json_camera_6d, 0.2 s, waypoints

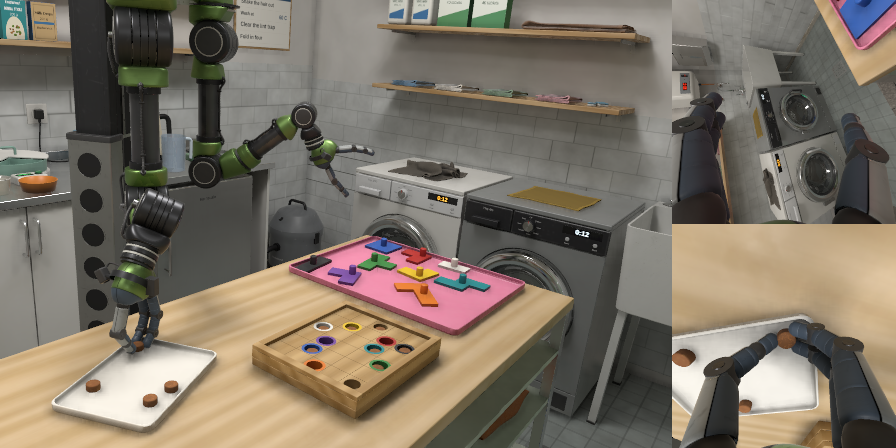R -359 212 1029, -7 96 29, 33 -25 91, 12, tips 0 -14 144, 12 14 146, -12 15 146. L 64 -158 1750, 86 47 17, -50 83 24, 126, tips 0 75 145, 12 -74 147, -12 -74 147. Base. Camera 548, 7 -95 -29
{"right": {"position": [-0.359, 0.212, 1.029], "rotation": [-0.941, -0.161, 0.297, 0.330, -0.247, 0.911], "gripper": 0.012, "thumb": [0.000, -0.014, 0.144], "index": [0.012, 0.014, 0.146], "middle": [-0.012, 0.015, 0.146]}, "left": {"position": [0.064, -0.158, 1.750], "rotation": [0.030, 0.292, -0.956, -0.504, 0.830, 0.238], "gripper": 0.126, "thumb": [0.000, 0.075, 0.145], "index": [0.012, -0.074, 0.147], "middle": [-0.012, -0.074, 0.147]}, "base": [0.000, 0.000, 0.000]}

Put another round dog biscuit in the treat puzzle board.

{"right": {"position": [-0.358, 0.208, 1.028], "rotation": [-0.941, -0.163, 0.296, 0.330, -0.250, 0.910], "gripper": 0.000, "thumb": [0.000, 0.006, 0.133], "index": [0.012, -0.003, 0.139], "middle": [-0.012, -0.002, 0.139]}, "left": {"position": [0.064, -0.158, 1.750], "rotation": [0.030, 0.293, -0.956, -0.504, 0.830, 0.239], "gripper": 0.126, "thumb": [0.000, 0.075, 0.145], "index": [0.012, -0.074, 0.147], "middle": [-0.012, -0.074, 0.147]}, "base": [0.000, 0.000, 0.000]}
